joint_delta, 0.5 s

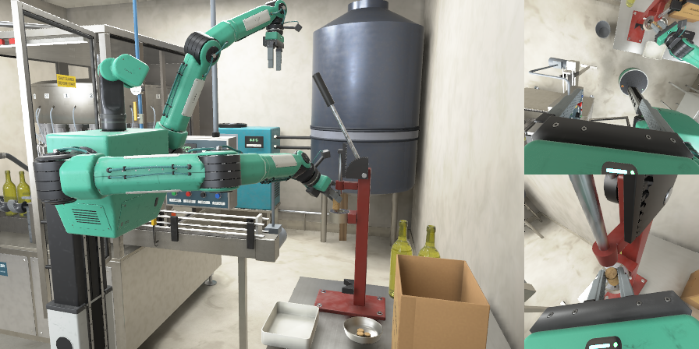R joints 93 -11 -96 64 -119 43 -134, 696 316 399, 55 56 -62, 71 -70 1, 23. L joints 156 -3 109 57 26 115 122, 426 523 866, 0 0 -100, 0 -100 0, 110. Torso joints 879. Camera 833 -1041 714, -28 95 -17, 96 28 0

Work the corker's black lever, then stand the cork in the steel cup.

R494480501458516490473494
